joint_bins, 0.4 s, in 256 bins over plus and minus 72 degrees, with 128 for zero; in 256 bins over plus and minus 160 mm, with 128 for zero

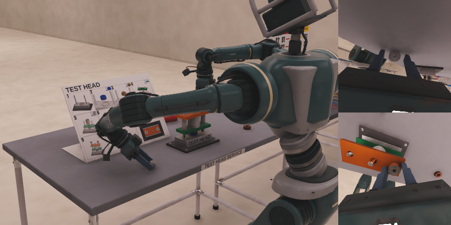R joints 98 22 -94 94 -83 89 -140, 455 -49 156, 0 0 -100, 52 -86 0, 37. L joints 81 61 -107 79 133 -83 60, 389 301 21, -42 -57 -71, 80 -60 0, 50. Torso joints 375. Base. Camera -645 1149 628, 71 -64 -30, -67 -74 0

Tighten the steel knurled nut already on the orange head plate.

130 128 126 128 129 126 217 0 127 128 128 130 127 130 129 24 128 128 128 128
